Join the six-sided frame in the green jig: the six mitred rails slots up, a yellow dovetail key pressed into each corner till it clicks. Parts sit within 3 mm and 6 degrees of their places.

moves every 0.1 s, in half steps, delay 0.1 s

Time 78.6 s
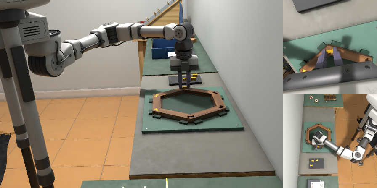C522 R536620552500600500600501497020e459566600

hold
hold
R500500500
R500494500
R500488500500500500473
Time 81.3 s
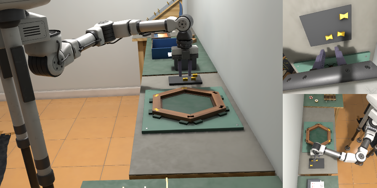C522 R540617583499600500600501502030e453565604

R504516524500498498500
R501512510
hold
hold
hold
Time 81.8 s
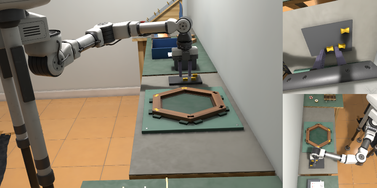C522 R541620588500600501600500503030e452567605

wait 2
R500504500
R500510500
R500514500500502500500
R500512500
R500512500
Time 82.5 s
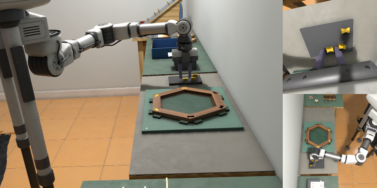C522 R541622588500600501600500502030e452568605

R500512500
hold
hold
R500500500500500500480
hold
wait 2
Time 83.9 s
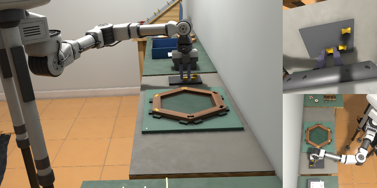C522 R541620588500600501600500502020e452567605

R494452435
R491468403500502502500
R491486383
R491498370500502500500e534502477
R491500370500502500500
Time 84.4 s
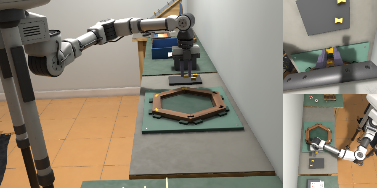C522 R539613563499600501600501501020e458563601

R489502370498504500500
R491502370
R491502370
R491502370500502500500
R491502370
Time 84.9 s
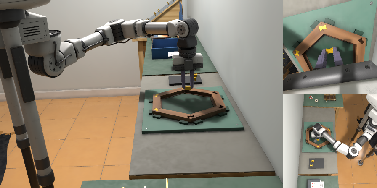C522 R537614529499600501600501499020e470562590

R489500370
R490500372498502500500
R492502379
R492502395
R493502411500502500500
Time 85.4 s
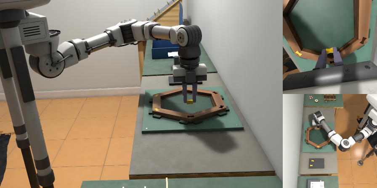C522 R534614497500600501600500498020e484560572

R494504433
R497506453
R499506474
R499504486
hold
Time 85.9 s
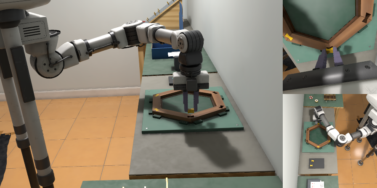C522 R533615486500600501600500497020e488561564

hold
hold
R500508502
R500516500500502500500
R500520500
R500516500
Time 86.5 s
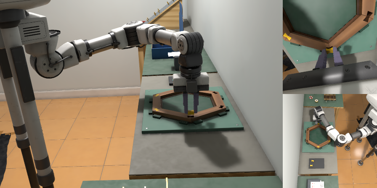C522 R533617486500600501600500496020e488562564

R500514500
R500510500
R500508500
hold
hold
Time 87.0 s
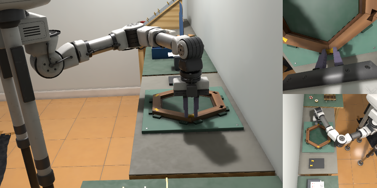C522 R533620486500600501600500496020e488563564

R500500500500500500510
R500500500500500500507
hold
hold
hold
R500494500
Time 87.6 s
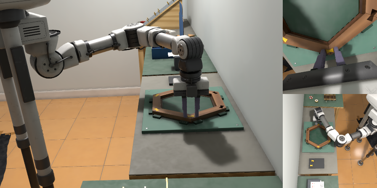C522 R533620486500600501600500496027e488563564

R500488500500500500473
R500488500
hold
hold
R500502500
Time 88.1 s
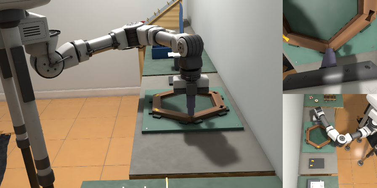C522 R533618486500600501600500496000e488562564

R500510500
R500518500
R500520500
R500518500
R500522500
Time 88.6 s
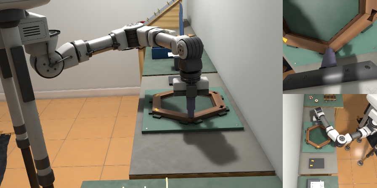C522 R533620486500600501600500496000e488563564

R500526500502500502500e504520496
Re502518500
hold
hold
R500510500
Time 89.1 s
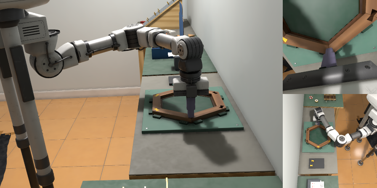C522 R533620486500600501600500496000e488564564

R501494506500500502530
R507478535
R513464570
R518472602
R520490621
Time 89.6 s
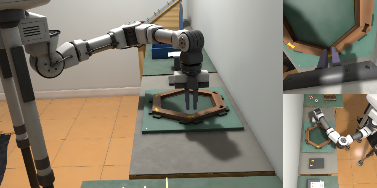C522 R535615499499600500600501496027e484562572

R524498629
R524500629502502500500
R524502627
R524502627
R524502629
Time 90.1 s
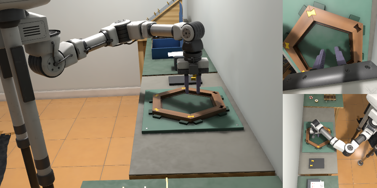C522 R542615532499600501600501495030e472562588

R524502629500500498500
R524502629
R524500629500502500500
R524500629
R524502627
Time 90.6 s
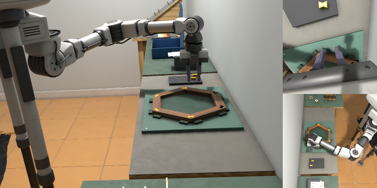C522 R548615566499600500600501494030e464564596

R522502625
R523504619
R520506604
R516510586
R512514561
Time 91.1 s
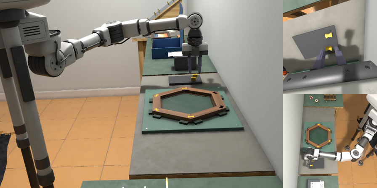C522 R553616594499600500600501494030e463565597

R508516541500502498500
R504514520
R501510508
R502506500502500500500
hold
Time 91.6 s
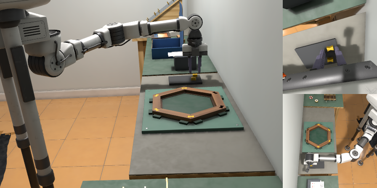C522 R554619600499600501600501493030e464566597

hold
hold
R500502500
R500506500
R500510500500498500500
R500512500
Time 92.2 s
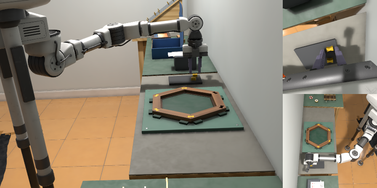C522 R554620600499600501600501494030e464567597

R500512500
R500512500
R500510500
hold
hold
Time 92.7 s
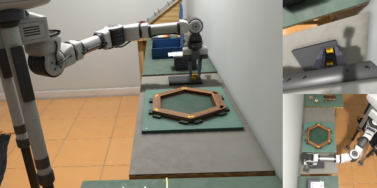C522 R554623600499600501600501494030e464568597

R500498500498500500480
hold
R500500500
hold
hold
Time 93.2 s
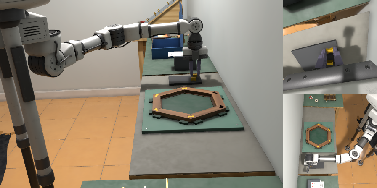C522 R554623600499600500600501494020e464568597

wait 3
R500482500
R501464494500502500500
R503454472500516500500
R508458442500532500500
R515472405500546500500
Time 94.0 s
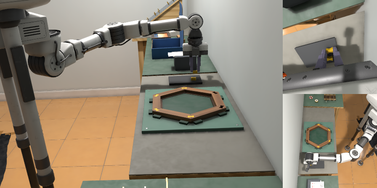C522 R554616596499600500599501487020e465564596

R520486377500556500500
R521498363500560500500
R521502363500560500500
R521504365500560500500
R521504369500558500500
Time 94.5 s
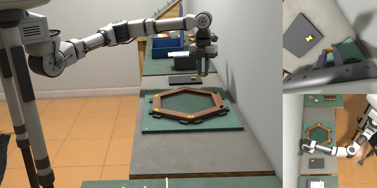C522 R559613564499600501580501440020e474563586

R518504381500552500500
R514504399500544500500
R511504425498534500500
R509506449498524500500
R505506470500512500500
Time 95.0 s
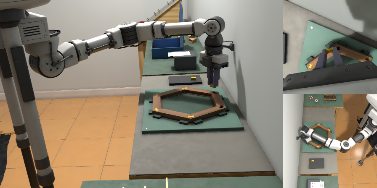C522 R563615538499600501550501414020e482564575

R502504484500504500500
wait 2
R500500502500500500500
hold
R500502500
R500508500
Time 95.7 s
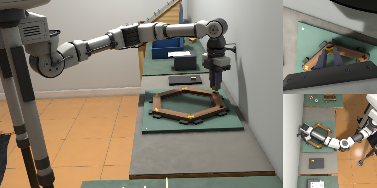C522 R564615535499600501547501412020e483564574

R502516500
R502518500
R500516500e504518500
R500512498500502500500e504514498
R500516500
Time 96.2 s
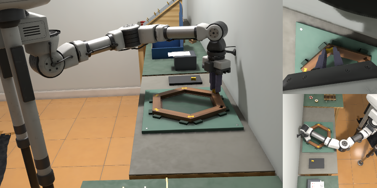C522 R564618535500600501547501412020e483567574

R500518500
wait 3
R500516500
R500512500
R500510500
R502510500
hold
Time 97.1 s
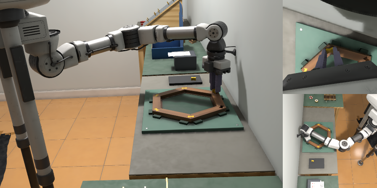C522 R564618535500600501546501411020e483567574

R500508498
R498508498
hold
R498508500
R496508500
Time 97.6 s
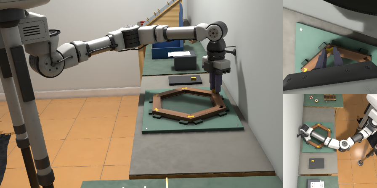C522 R564618535500600501546501411020e483566575

R496508502
R500506502
R502502500
R502504500
R502510500
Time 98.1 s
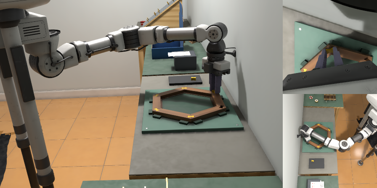C522 R564619535499600501546501411020e483567575

R500512500498500500500
R500512500
R500516500
R500516500500500502500
hold
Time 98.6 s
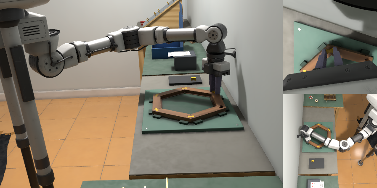C522 R564620535499600500547500411020e483568575

hold
hold
hold
R500514500
R502502500500500500500
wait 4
R502502500500500500510
R502502500500500500507
hold
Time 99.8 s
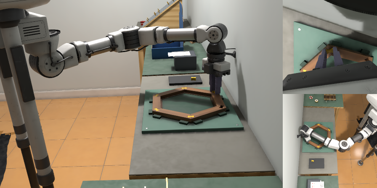C522 R564620535499600500547501412020e483567575

hold
hold
R500494500
R500488500
hold
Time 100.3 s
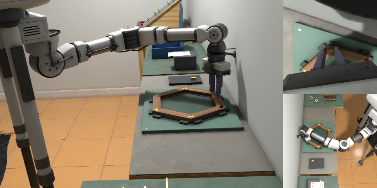C522 R564619535499600500547501411027e483567574

hold
hold
R500500500500500500473
hold
hold
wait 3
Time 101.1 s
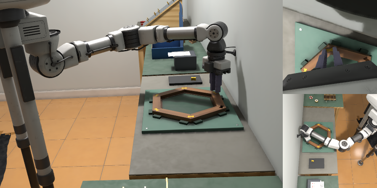C522 R564618535499600500547501411005e483567574

hold
hold
R500504500
R500514500
R500522500
R500522500
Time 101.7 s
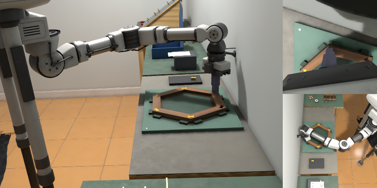C522 R564620535499600500547500411000e483567575

R500526500
R500530500
R500534500
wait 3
R500518500
R500502504500498502530
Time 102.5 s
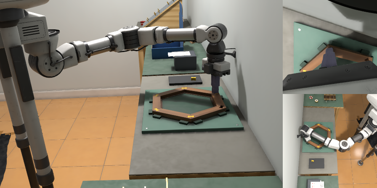C522 R564620535500600500547500411000e483568575

R494486520500490502500
R490472541500480500500
R481472574500466498500
R474486604500452500500
R470498622500444500500
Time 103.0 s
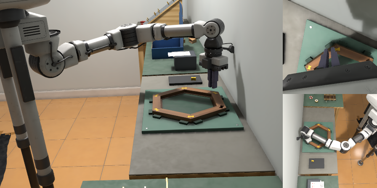C522 R561616546500600500562500422023e477565583

R470500622500444500500
R470502620500446500500
R473504614500448502500
R476508600500454502500
R480510582500462500500
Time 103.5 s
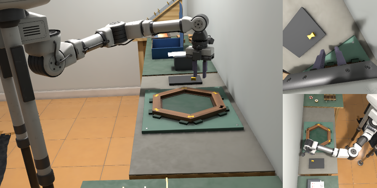C522 R554616577499600500592501460030e465565596

R486514559502472500500
R490518539502482500500
R496516520500490500500
R499510508
R500504502
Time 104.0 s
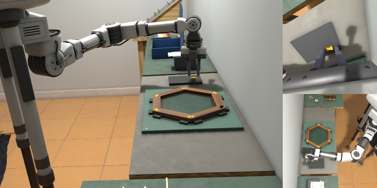C522 R551620589499600500598501478030e461567599

hold
hold
hold
R500502498
R500506498
R500512500
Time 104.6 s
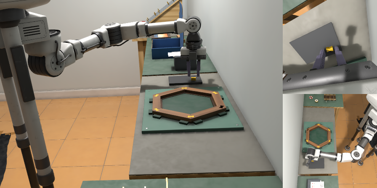C522 R551620588500600500598500478030e461567599

R500512500502500500500
R500512500
R500512500
hold
R500504500
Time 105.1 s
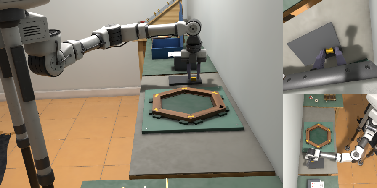C522 R551623589499600501598501478030e461568599

R500500500500500500480
hold
R500500500
hold
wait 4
R500484500
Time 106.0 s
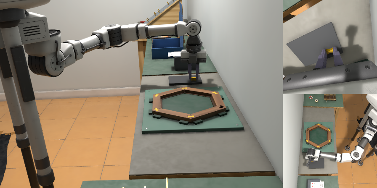C522 R551623589499600501598501478020e461568599

R500468496500502500500
R501458486500514500500
R503460468500528500500
R508468436500544500500
R513480409500558500500
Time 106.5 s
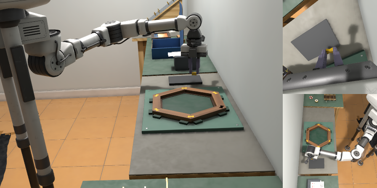C522 R552615582500600501592501461020e463564597

R514490395500566500500
R515498389500570502500
R515500387500570502500
R517502387498570500500
R517502389498570500500
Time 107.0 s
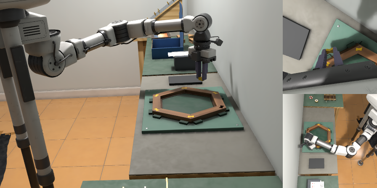C522 R556613553499600501552501415020e473563588

R515502387498570500500
R515502387500570500500
R515500387500570498500
R515500389500568498500e542508436
R515502391498568500500
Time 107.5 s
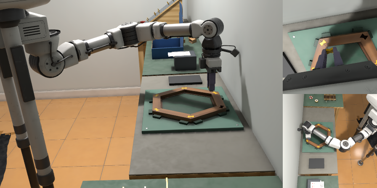C522 R559614524500600501492501400020e484564573

R514504399498562500500
R513504411500554500500
R509504433500542500500
R507506452500532500500
R505506472
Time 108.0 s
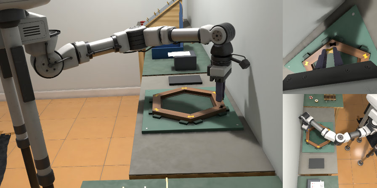C522 R562615504499600501449500414020e491565558

R501504486500506498500
R500502496
hold
hold
hold
R500508498500500502500
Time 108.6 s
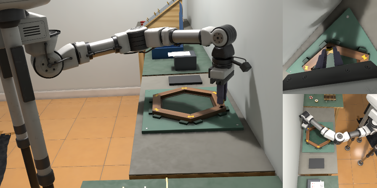C522 R563615502500600501447501415020e492565557

R500516498
R500518498502500502500
R502514500
R500512500
R500512502
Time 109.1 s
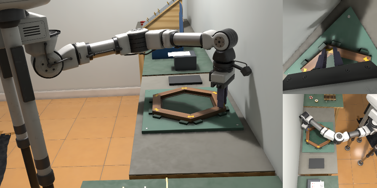C522 R563619502499600501447501415020e492567556

hold
hold
R500502500
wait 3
R500502500500500500510
R500502500500500500507
hold
hold
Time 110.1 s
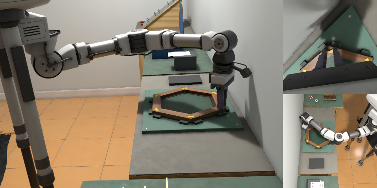C522 R563620502499600501447501415022e492568556

hold
hold
R500496500
R500488500
R500486498
hold
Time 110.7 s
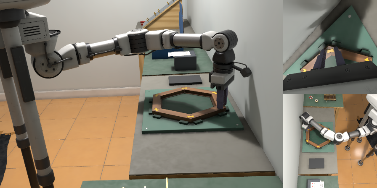C522 R563619502499600501447501415027e492567556

R500498500
R500500500500500500473
hold
R500500500
hold
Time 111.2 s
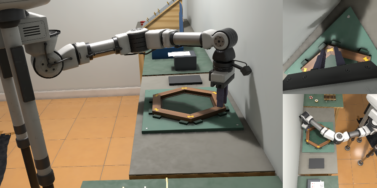C522 R563618501499600501447501415016e492567556

hold
hold
hold
R500510500
R500518500
R500522500
